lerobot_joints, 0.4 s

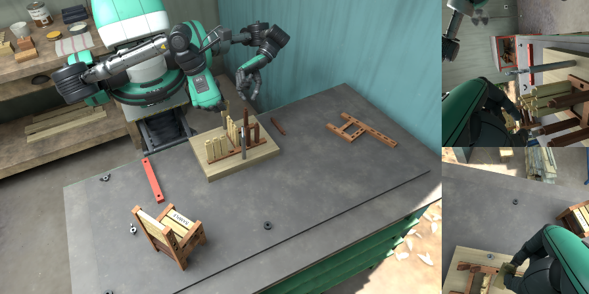R joints 132 4 -84 67 104 -90 91, 502 142 295, -31 42 -85, 88 -21 -43, 0, tips 15 36 124, 16 56 126, 7 45 63, -10 43 55, -22 42 50. L joints -32 72 70 127 136 -70 -108, 409 268 204, 71 -33 -62, 41 91 -2, 5, tips 16 -32 123, 16 -61 124, 6 -43 71, -10 -40 64, -21 -39 57. Torso joints 165. Base. Camera 1126 -80 843, -64 21 -74, 40 91 -9
{"right_j1.pos": 132.3, "right_j2.pos": 3.7, "right_j3.pos": -84.0, "right_j4.pos": 67.0, "right_j5.pos": 104.3, "right_j6.pos": -90.1, "right_j7.pos": 90.9, "right_grip.pos": 0, "right_thumb_x.pos": 14.8, "right_thumb_y.pos": 35.7, "right_thumb_z.pos": 124.4, "right_index_x.pos": 15.9, "right_index_y.pos": 56.4, "right_index_z.pos": 126.0, "right_middle_x.pos": 6.6, "right_middle_y.pos": 44.8, "right_middle_z.pos": 63.0, "right_ring_x.pos": -10.0, "right_ring_y.pos": 43.3, "right_ring_z.pos": 55.4, "right_little_x.pos": -21.8, "right_little_y.pos": 41.5, "right_little_z.pos": 50.4, "left_j1.pos": -32.3, "left_j2.pos": 72.0, "left_j3.pos": 69.6, "left_j4.pos": 126.8, "left_j5.pos": 135.5, "left_j6.pos": -70.2, "left_j7.pos": -107.8, "left_grip.pos": 5, "left_thumb_x.pos": 15.9, "left_thumb_y.pos": -32.4, "left_thumb_z.pos": 122.9, "left_index_x.pos": 16.4, "left_index_y.pos": -60.8, "left_index_z.pos": 123.8, "left_middle_x.pos": 6.3, "left_middle_y.pos": -43.2, "left_middle_z.pos": 71.4, "left_ring_x.pos": -10.0, "left_ring_y.pos": -40.3, "left_ring_z.pos": 63.5, "left_little_x.pos": -21.5, "left_little_y.pos": -39.5, "left_little_z.pos": 57.1, "t1.pos": 165.3, "forward.pos": 0.0, "left.pos": 0.0, "turn_left.pos": 0.0}

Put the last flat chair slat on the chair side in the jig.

{"right_j1.pos": 135.9, "right_j2.pos": 9.2, "right_j3.pos": -90.2, "right_j4.pos": 91.2, "right_j5.pos": 88.1, "right_j6.pos": -75.6, "right_j7.pos": 96.7, "right_grip.pos": 0, "right_thumb_x.pos": 17.3, "right_thumb_y.pos": 49.6, "right_thumb_z.pos": 120.5, "right_index_x.pos": 18.0, "right_index_y.pos": 43.0, "right_index_z.pos": 120.8, "right_middle_x.pos": 6.6, "right_middle_y.pos": 44.7, "right_middle_z.pos": 62.8, "right_ring_x.pos": -10.2, "right_ring_y.pos": 43.6, "right_ring_z.pos": 55.2, "right_little_x.pos": -21.0, "right_little_y.pos": 40.7, "right_little_z.pos": 51.0, "left_j1.pos": -40.0, "left_j2.pos": 69.8, "left_j3.pos": 69.6, "left_j4.pos": 121.5, "left_j5.pos": 126.4, "left_j6.pos": -77.8, "left_j7.pos": -97.3, "left_grip.pos": 16, "left_thumb_x.pos": 14.9, "left_thumb_y.pos": -25.2, "left_thumb_z.pos": 124.4, "left_index_x.pos": 15.0, "left_index_y.pos": -67.9, "left_index_z.pos": 125.0, "left_middle_x.pos": 6.3, "left_middle_y.pos": -43.2, "left_middle_z.pos": 73.5, "left_ring_x.pos": -10.0, "left_ring_y.pos": -40.3, "left_ring_z.pos": 65.7, "left_little_x.pos": -21.4, "left_little_y.pos": -39.4, "left_little_z.pos": 58.8, "t1.pos": 164.1, "forward.pos": 0.0, "left.pos": -0.1, "turn_left.pos": 0.0}
